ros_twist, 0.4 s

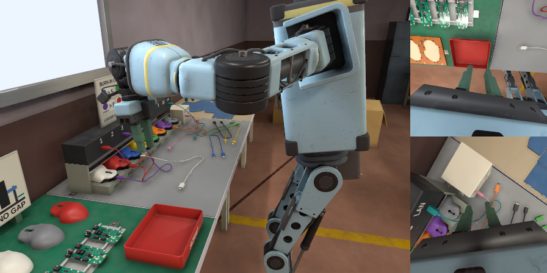R 568 -452 156, 27 -25 -93, -68 -74 0, 30. L 406 443 247, -14 2 -99, -17 -99 0, 28. Base. Camera 83 1078 526, 24 -91 -35, -97 -25 -1

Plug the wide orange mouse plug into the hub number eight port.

right_twist: {linear: {x: -0.011, y: -0.204, z: -0.134}, angular: {x: 0.05, y: 0.05, z: -0.85}}
right_gripper: {position: 0.030}
left_twist: {linear: {x: 0.000, y: 0.000, z: 0.000}, angular: {x: 0.00, y: 0.00, z: 0.00}}
left_gripper: {position: 0.028}
cmd_vel: {linear: {x: 0.000, y: 0.000}, angular: {z: 0.000}}
